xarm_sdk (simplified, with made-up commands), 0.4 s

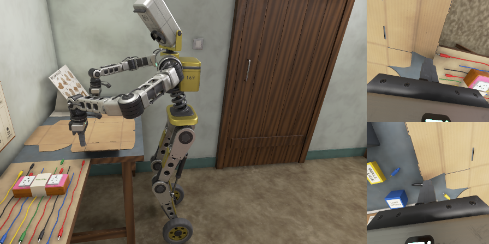R 488 -250 79, 0 0 -100, -2 100 0, 0. L 475 285 79, 0 0 -100, -3 100 0, 0. Base. Camera 192 1317 657, -17 -89 -41, -99 16 5
right.set_servo_cartesian([488.4, -250.0, 78.9, 179.8, -0.3, -178.6])
right.set_gripper_position(0)
left.set_servo_cartesian([474.9, 284.6, 79.1, -179.8, -0.2, -178.5])
left.set_gripper_position(0)
base.move(0.0, 0.0, 0.0)

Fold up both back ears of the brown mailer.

right.set_servo_cartesian([518.8, -212.2, 50.9, 179.9, 0.0, -178.6])
right.set_gripper_position(2)
left.set_servo_cartesian([507.1, 248.8, 51.4, -180.0, 0.0, -178.6])
base.move(-0.1, 0.0, 0.0)
